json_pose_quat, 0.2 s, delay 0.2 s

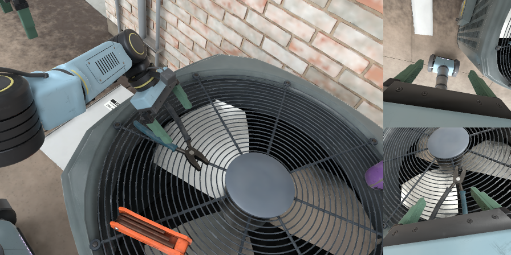R 651 -325 61, 26 -59 -77, -92 -40 -1, 110. L 485 44 200, 0 0 -100, 0 -100 0, 110. Camera 334 -614 615, 48 36 -80, 72 -69 11
{"right": {"position": [0.651, -0.325, 0.061], "rotation": [0.185, 0.785, -0.517, 0.287], "gripper": 0.110}, "left": {"position": [0.485, 0.044, 0.200], "rotation": [0.000, 1.000, 0.001, 0.000], "gripper": 0.110}}

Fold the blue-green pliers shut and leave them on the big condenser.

{"right": {"position": [0.651, -0.325, 0.055], "rotation": [0.182, 0.783, -0.521, 0.287]}}
